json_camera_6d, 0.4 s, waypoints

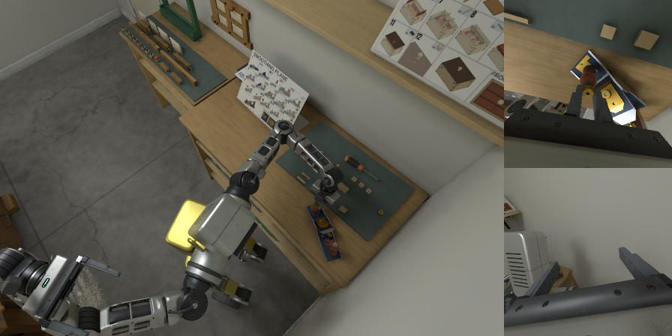R -321 280 601, 93 36 1, -31 82 -48, 110. L 296 162 1279, -10 61 79, 70 61 -38, 20. Base. Camera 1321, -7 -46 -88
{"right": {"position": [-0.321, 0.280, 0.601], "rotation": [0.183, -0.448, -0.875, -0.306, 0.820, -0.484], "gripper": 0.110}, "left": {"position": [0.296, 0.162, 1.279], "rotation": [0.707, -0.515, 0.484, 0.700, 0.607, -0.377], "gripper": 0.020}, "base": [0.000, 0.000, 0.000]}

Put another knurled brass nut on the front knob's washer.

{"right": {"position": [-0.321, 0.280, 0.601], "rotation": [0.183, -0.449, -0.875, -0.306, 0.820, -0.484], "gripper": 0.110}, "left": {"position": [0.295, 0.164, 1.283], "rotation": [0.707, -0.516, 0.484, 0.700, 0.606, -0.376], "gripper": 0.010}, "base": [0.000, 0.000, -0.001]}
